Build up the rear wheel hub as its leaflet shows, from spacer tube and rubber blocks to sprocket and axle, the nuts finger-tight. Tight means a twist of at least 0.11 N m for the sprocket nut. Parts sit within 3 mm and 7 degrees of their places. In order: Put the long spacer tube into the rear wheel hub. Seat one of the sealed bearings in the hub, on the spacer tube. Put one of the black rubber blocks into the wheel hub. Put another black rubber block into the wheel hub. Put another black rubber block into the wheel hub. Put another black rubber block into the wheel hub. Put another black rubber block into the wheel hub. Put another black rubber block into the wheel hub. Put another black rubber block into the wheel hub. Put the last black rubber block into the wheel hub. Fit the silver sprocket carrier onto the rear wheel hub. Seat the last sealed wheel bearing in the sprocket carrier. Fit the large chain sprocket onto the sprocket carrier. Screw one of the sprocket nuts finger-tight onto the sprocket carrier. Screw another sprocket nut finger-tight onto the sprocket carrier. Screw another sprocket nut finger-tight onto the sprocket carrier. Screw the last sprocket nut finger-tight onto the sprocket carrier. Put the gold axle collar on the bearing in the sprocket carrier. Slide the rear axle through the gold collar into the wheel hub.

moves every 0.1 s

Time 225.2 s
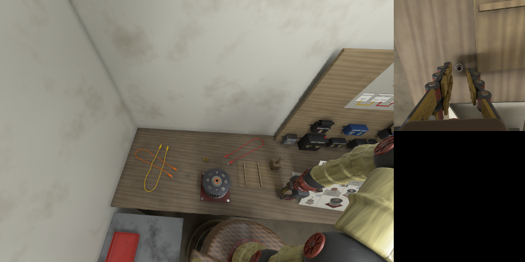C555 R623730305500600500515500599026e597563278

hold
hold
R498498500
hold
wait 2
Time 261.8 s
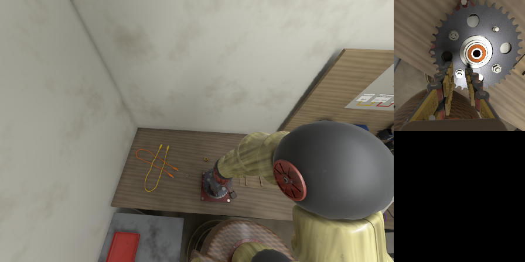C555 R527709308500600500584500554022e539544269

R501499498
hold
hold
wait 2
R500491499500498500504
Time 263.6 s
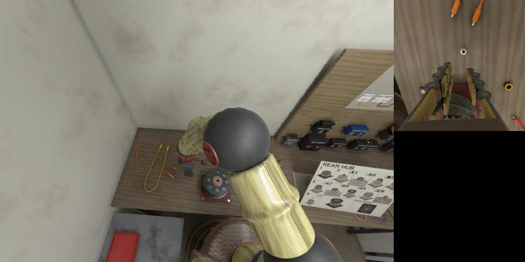C556 R490718334501600499511501599026e517559288

R489532508501483501500
R496523502501490501500
R499515499501496501500
R501506498
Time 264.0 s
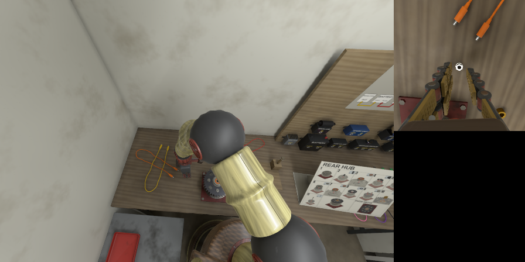C556 R487729336501600499494501600026e512567294

R501501499
hold
hold
hold
R500506499500499501500
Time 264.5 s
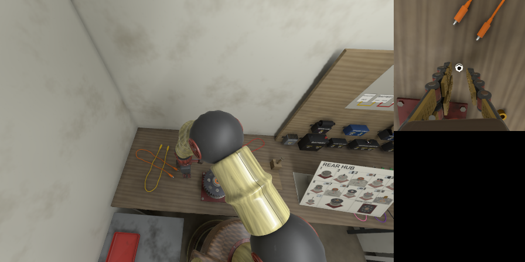C556 R487730336501600500494500600026e512568295

R500513499500498501500
R501515499500498500500
R500512499
R501507498
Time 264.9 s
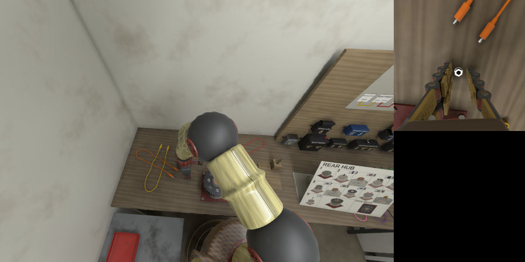C556 R487736336500600500492500600026e510572298

hold
hold
R501498498500500500474
hold
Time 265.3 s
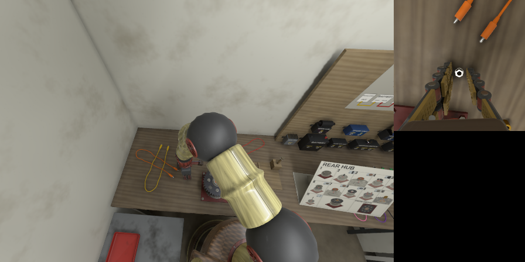C556 R487737336500600500492500600026e510573298

R500499499
hold
hold
hold
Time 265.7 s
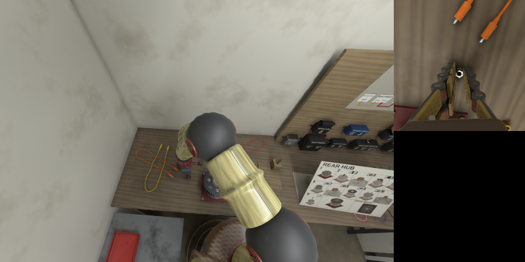C556 R487737336500600500492500600012e510573298

hold
hold
hold
hold
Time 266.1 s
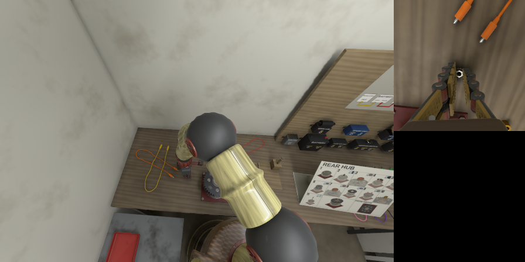C556 R487737336500600500492500600011e510573298

hold
hold
R501490499500497500500
R502480499500492500500
R506467498500482500500
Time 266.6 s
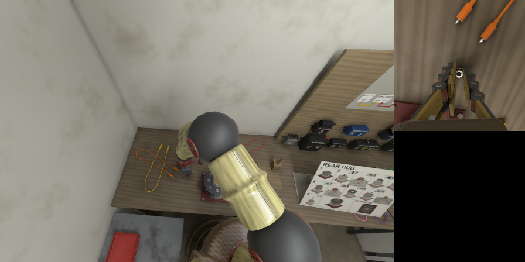C556 R487733336500600500486500599011e512570296

R512457497500473500500
R523450497500466501500
R534450496500462500500
R544454495499459500500
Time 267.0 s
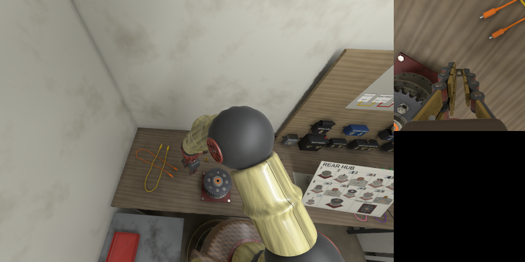C556 R496714335499600501442499581011e522555286

R549459494499459499500
R553465494500459499500
R554470493500460499500
R549478493500465499500
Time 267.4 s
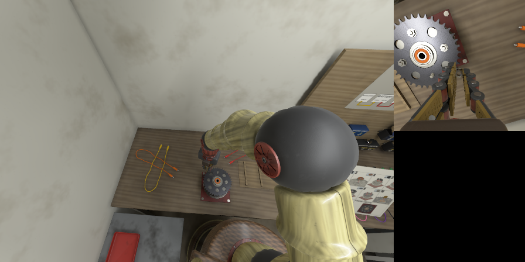C555 R518699333499600501406499534011e537544275

R541486494499472499500
R527497496499483498500
R514505498500492498500
R506506499500497499500
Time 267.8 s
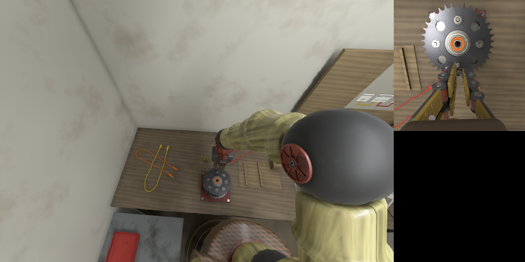C555 R529697332500600500400500506011e542543273

hold
R501498498
hold
hold
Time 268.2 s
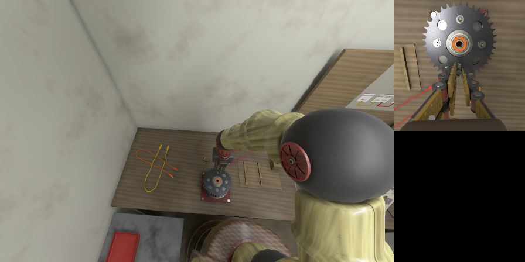C555 R530697331500600500400500505011e542543273

hold
R501507499
R501515499
R500519499
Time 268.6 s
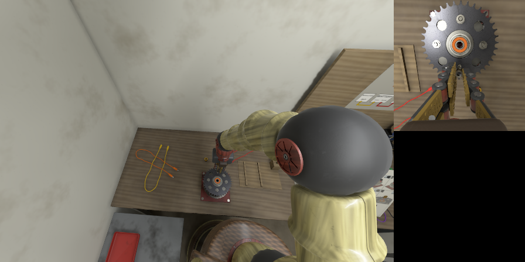C555 R530701331500600499400500505011e542545276

R500517499501500500500
R500513499
R501509498
hold
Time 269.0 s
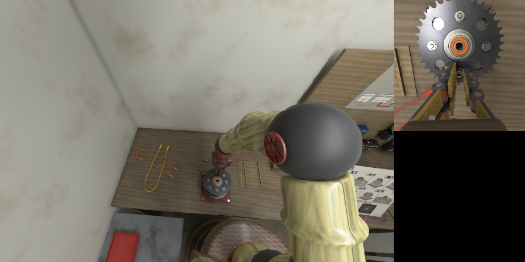C556 R530708331500600500400500505011e541548280

R501500499
hold
hold
R501500499500515500500
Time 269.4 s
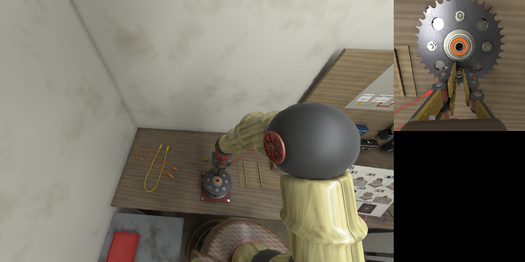C555 R530708332500600500400500508011e541548281

R501500499500533500500
R501500499500546500500
R501500499500554499500
R500500499500558499500
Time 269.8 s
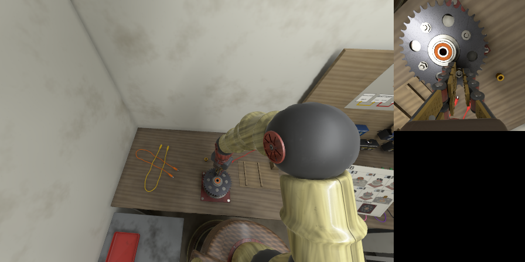C555 R530708332500600500429500571011e541548281

R500500499500559500500
R500500499500559500500
R500500499500559499500
R500500498500559499500
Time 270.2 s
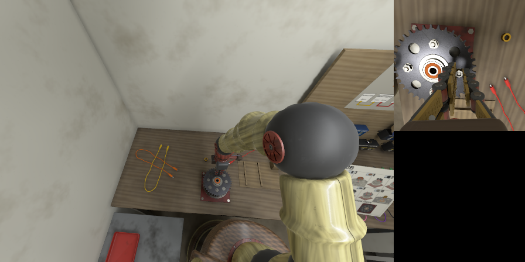C555 R530708332500600500509500600011e540548281

R500499498500559500500
R500499498500559500500
R500499498500559500500
R500499498500559500500
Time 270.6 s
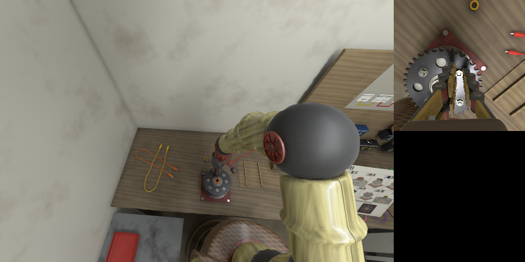C556 R530708331500600500583500556011e540548280

R501499498500558500500
R500499499500558499500
R500499499500558499500
R500499499500558500500
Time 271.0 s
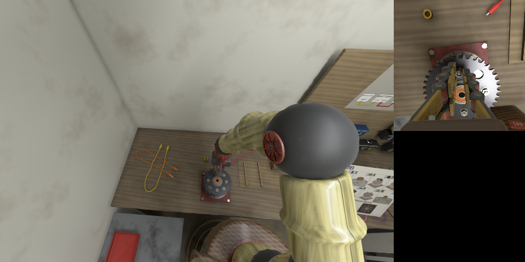C555 R530708331500600500596500473011e540548281

R501499499501558500500
R501499499501559499500
R501499499500559500500
R501498499500558500500
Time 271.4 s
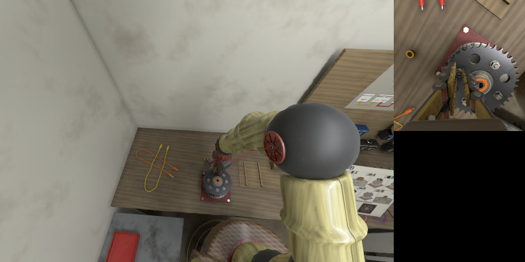C555 R530708331500600500541500409011e541548281

R501498499500558499500
R500498499500558499500
R500498499501558499500
R501498499501558499500
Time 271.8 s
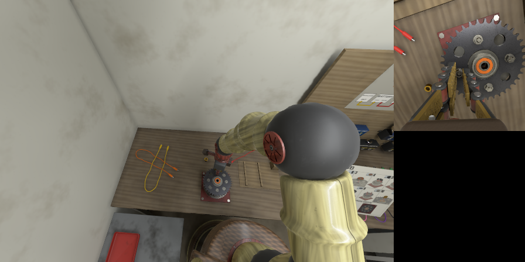C556 R530708331500600500457500410011e541548280

R501498499500557500510
R501498499500550500508
R501498499501540499500
R500498499501523499500
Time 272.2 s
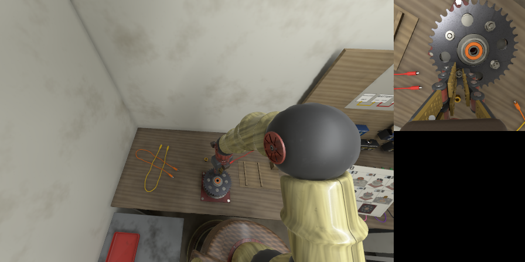C556 R530708331500600500410500457011e541548280

R500498499500504500500
R500498499500481500500
R501499499500462500500
R501499498500449500500
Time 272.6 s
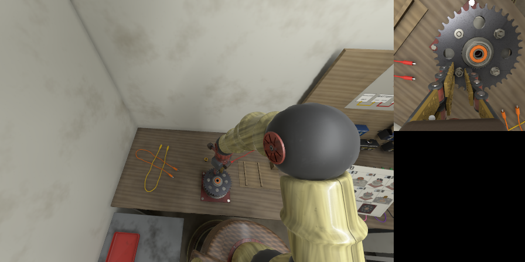C556 R530708331500600500431500428019e541548280

R501499498500443500500
R500498498500441501500
R500498499500441501500
R501499499500441500500
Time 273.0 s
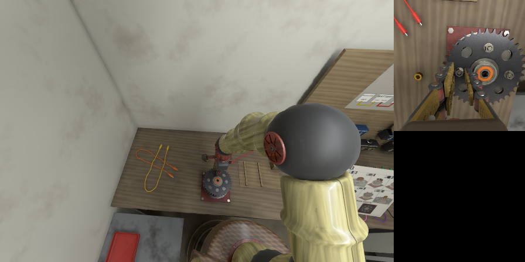C556 R530708331500600500512500401019e541548280

R501499499500441500500
R501499498500440501500
R501499499500440501500
R501499499500441500500
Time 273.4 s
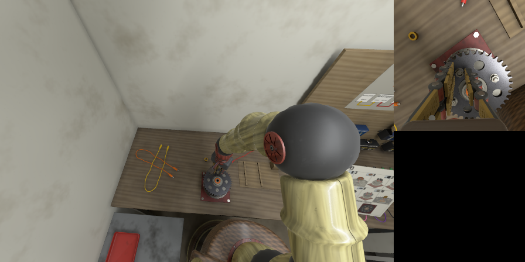C556 R530708331500600500585500447019e541548280

R500498499500442500481
R500498498500446500500
R501499498500453500500
R501499498500472500500
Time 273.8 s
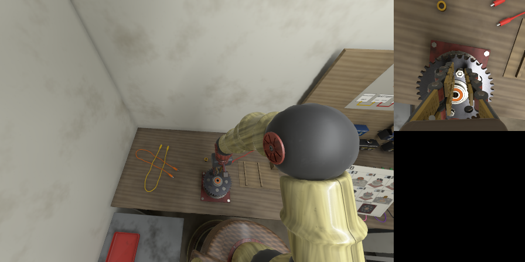C556 R530708331500600500598500518019e541548280

R501499499500490500500
hold
R500498499
hold
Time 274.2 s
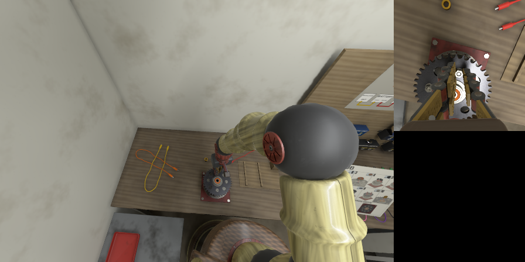C556 R530708331500600500598500522012e541549280

hold
R500498499500520500500
R500498499500540500500
R500498499500552500500
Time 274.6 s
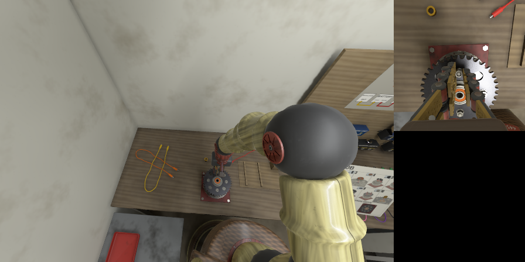C556 R530708331500600499596500473011e540549281

R500498499501557500500
R500498499501559500500
R500498499501559500500
R501498499500559500500
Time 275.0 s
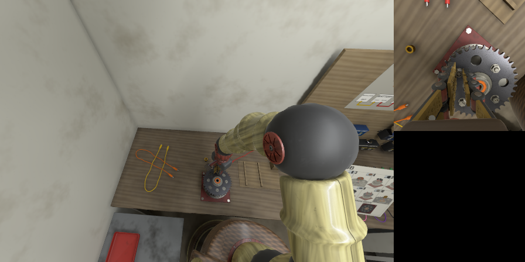C555 R530708331500600500550500413011e541549281

R501498500500559500500
R501498500500560499500
R501498499501560499500
R501498499501559499500
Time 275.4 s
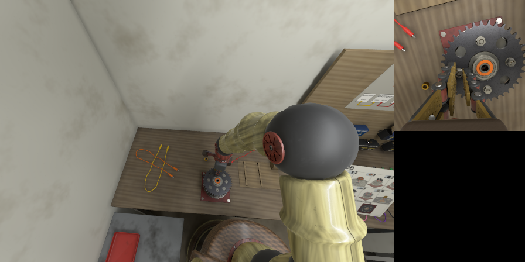C555 R530708331500600500464500407011e541549281

R501498499501558500510
R500498499500554500507
R501498499500547499500
R501498499500528499500
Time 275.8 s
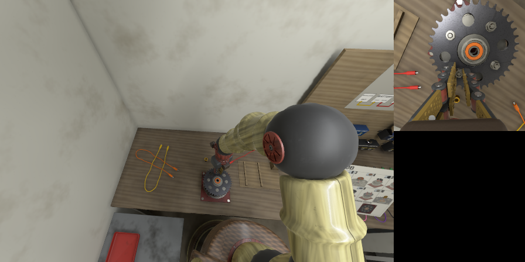C556 R530708331500600500410500456013e541549281

R500498499501507500500
R500499498501482500500
R501499498500461500500
R501499498500449500500
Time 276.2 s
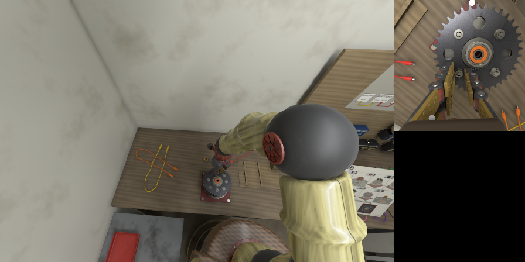C555 R530708331500600500431500427019e541549280

R501498499500443501500
R500498498500441501500
R501498499500441500500
R501499498500441500500
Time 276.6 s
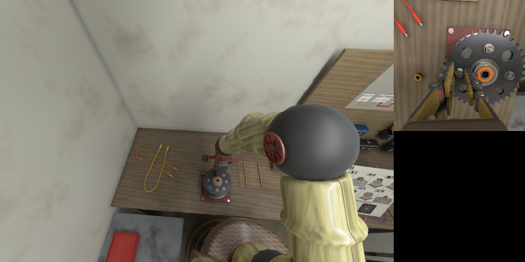C556 R530708331500600500512500401019e541549280

R500499499500441500500
R500499499500440500500
R501498499500440500500
R501498498500441501500
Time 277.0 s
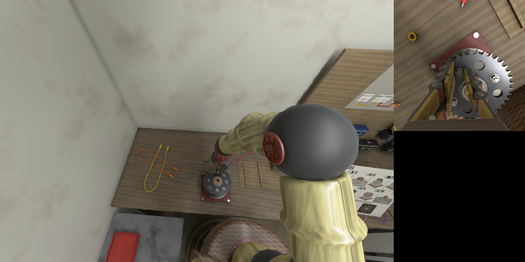C556 R530708331500600500585500447019e541549280

R501498498500442501481
R501499499500446500500
R501499499500453500500
R500498499500472500500
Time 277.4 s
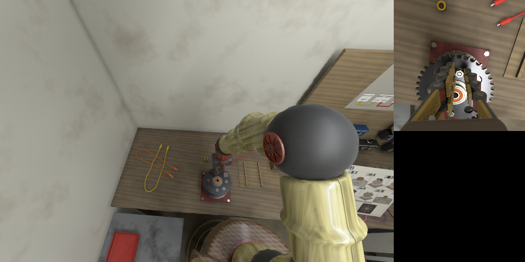C556 R530709331500600500598500518013e541549280

R500498499500490500500
hold
hold
hold
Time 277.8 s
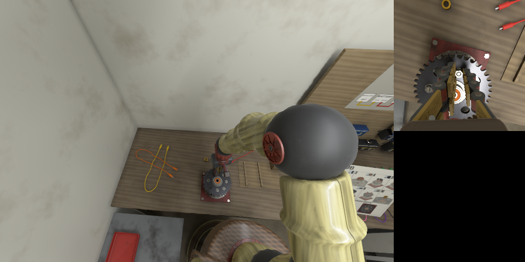C556 R530709331500600500598500522012e541549280

hold
R500498499500520500500
R500498499500540500500
R500498499500552500500
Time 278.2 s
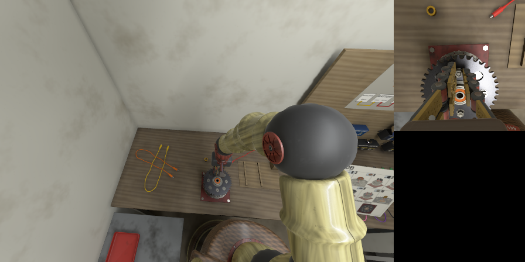C556 R530709331500600499599500483011e540549281

R500498499501557500500
R501498499501559499500
R501498499500559500500
R501498500500559500500
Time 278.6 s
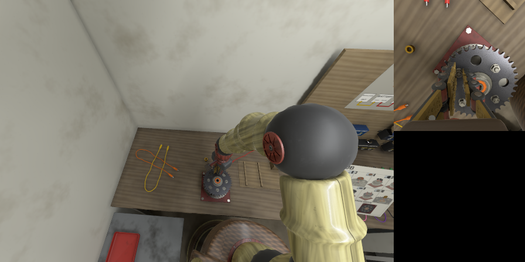C555 R530709331500600499550500413011e541549281

R501498500501559499500
R500497499501559499500
R500497499501560500500
R500498499501560500500
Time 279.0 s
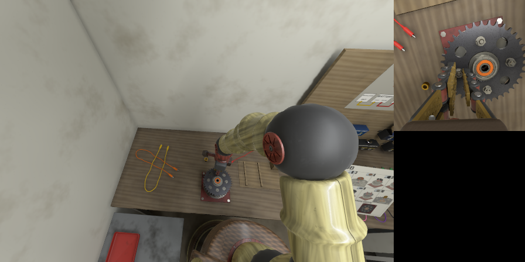C556 R530709331500600500464500407011e541549280

R501498499500558500510
R501497499500554499507
R501497499500547499500
R501497499501528500500
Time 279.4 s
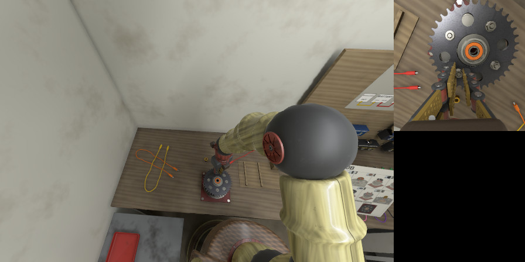C556 R530708331500600500410500456013e541549280

R501497499501507500500
R501499498500482500500
R500499498500461500500
R500499498500449500500
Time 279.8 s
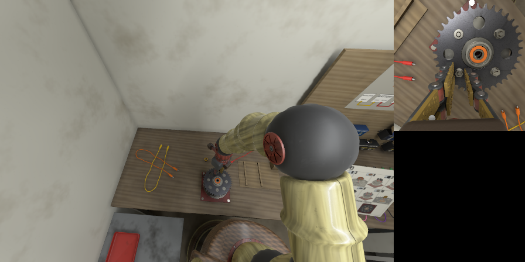C556 R530708331500600500431500427019e541549280

R500498498500443500500
R501498499500441500500
R501498499500441501500
R501499499500441501500
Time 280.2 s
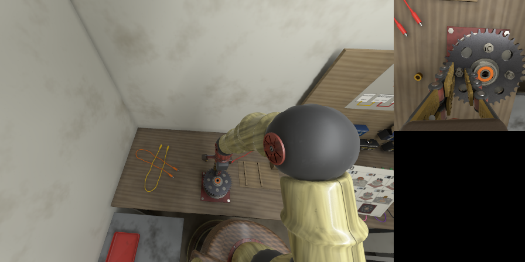C556 R530708331500600500512500401019e541549280

R501499499500440500500
R500499499500440500500
R500498498500441500500
R501498498500441501500
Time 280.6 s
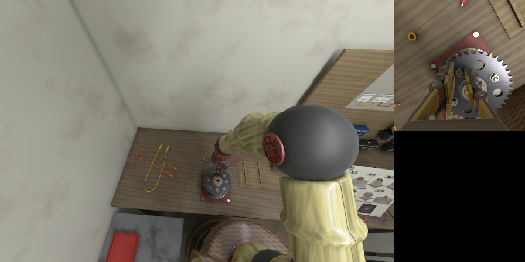C556 R530708331500600500585500447019e541549280

R501498499500441501481
R501499499500446500500
R500499499500454500500
R500498499500472500500
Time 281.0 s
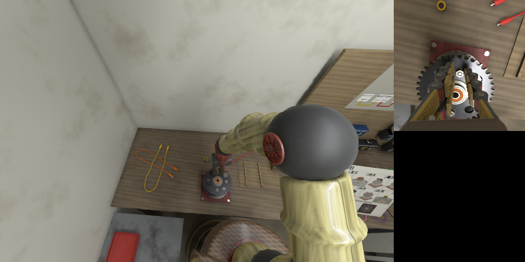C556 R530709331500600500598500518018e541549280

R501498499500490500500
hold
hold
hold
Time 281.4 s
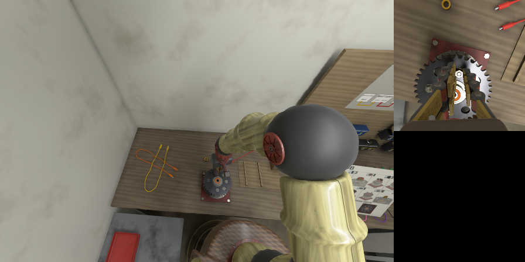C556 R530708331500600500598500521012e541549280

hold
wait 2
R501498498
hold
hold
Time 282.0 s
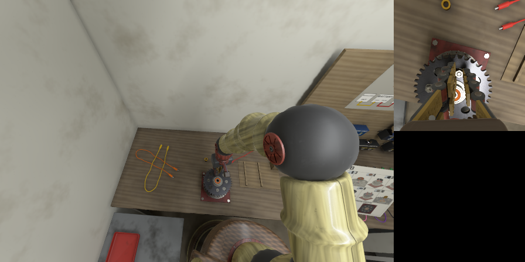C556 R530708331500600500598500521012e541549280

R501498498500519500500
R501498498500540500500
R501498498500552500500
R500498498500556500500
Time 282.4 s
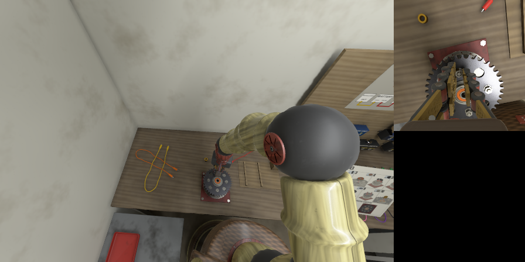C556 R530708331500600500593500462012e541549280

R500498498500559499500
R500498498500559499500
R501498498500559500500
R501498498500560500500
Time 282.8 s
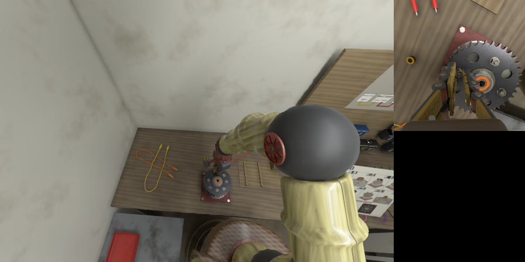C556 R530708331500600500529500404012e541549280

R501498498500560499500
R500498499500559499500
R500498499500559500500
R500498499501559500510
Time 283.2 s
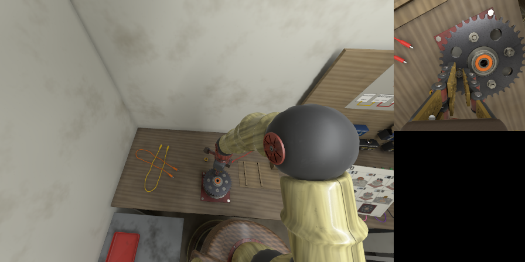C556 R530709331500600500444500417012e541549280

R500498499501554499507
R500498499500546499500
R501498499500528500500
R501498498500507500500
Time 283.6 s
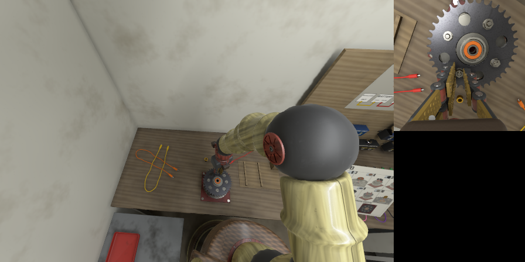C556 R530708331500600500409500458017e541549280

R501498498500482500500
R500499499500462500500
R500499499500449501500
R500499499500443501500
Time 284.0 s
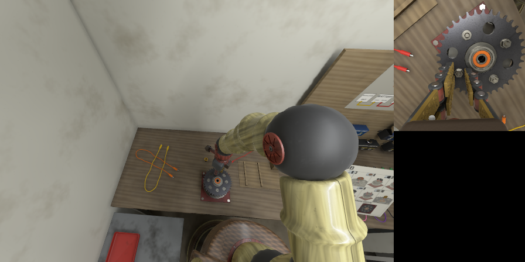C556 R530709331500600500448500415019e541549280

R501498499500441501500
R501498499500441500500
R501498499500441500500
R500498498500440501500
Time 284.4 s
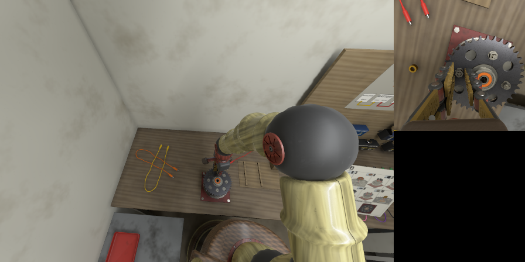C556 R530709331500600500534500406019e541549280

R501498499500440501500
R501499499500441501500
R501499499500441500500
R501498499500441500481
